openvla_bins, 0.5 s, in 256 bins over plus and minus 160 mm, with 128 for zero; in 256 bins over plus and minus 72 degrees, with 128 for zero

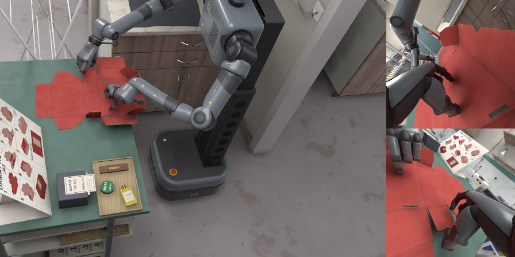R -517 -287 2038, -26 64 72, -50 55 -67, 29, tips 16 15 108, 27 77 109, 6 44 75, -13 40 67. L -386 -129 1960, -50 52 69, 21 85 -49, 40, tips 14 -7 124, 27 -84 126, 6 -44 74, -13 -40 66. Base. Camera 1580, 20 -57 -79

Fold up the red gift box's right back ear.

141 140 84 122 137 131 70 128 128 127 128 128 128 128 128 128 128 128 128 128 128 128 128 128 128 129 128 128 128 128 128 128 128 128 128 128 128 128 128 128 128
